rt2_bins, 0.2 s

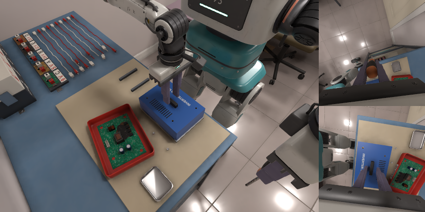R 346 29 119, 0 0 -100, 100 0 0, 34. L 406 362 253, 0 0 -100, 98 -18 0, 29. Base. Camera 615 302 614, -35 -45 -82, -74 67 -5

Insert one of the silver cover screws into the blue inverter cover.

0 143 142 142 128 128 128 214 128 128 128 128 128 128 255 128 128 128
